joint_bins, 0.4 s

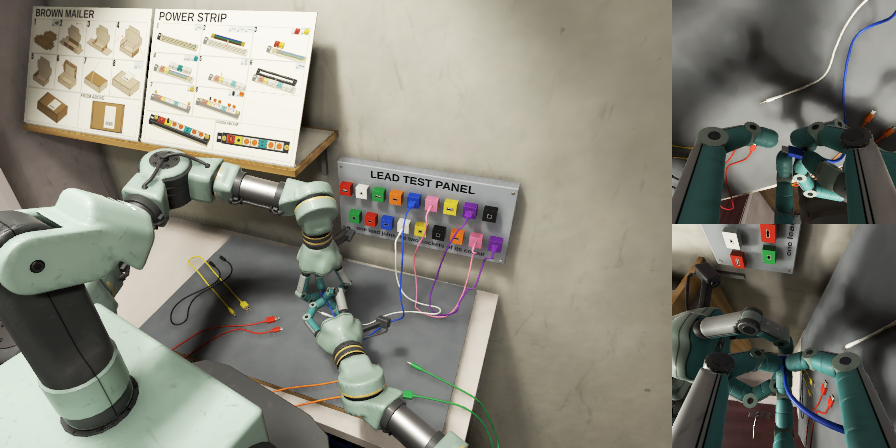R joints 45 26 -78 112 -25 -33 -68, 505 110 121, 61 79 2, -30 25 -92, 4, tips 0 -11 134, 10 5 134, -7 4 133. L joints 102 27 -107 96 -111 93 -33, 520 126 113, 3 2 -100, 31 -95 -1, 18, tips 0 16 132, 14 -8 132, -16 -9 132. Torso joints 325. Base. Camera -52 -350 799, 66 50 -56, 57 -82 -6

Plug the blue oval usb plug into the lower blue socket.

128 128 128 128 128 128 128 0 128 128 128 128 128 128 128 128 128 130 130 128 126 130 130 124 36 128 128 128 129 128 128 129 128 128 128 128 128 128
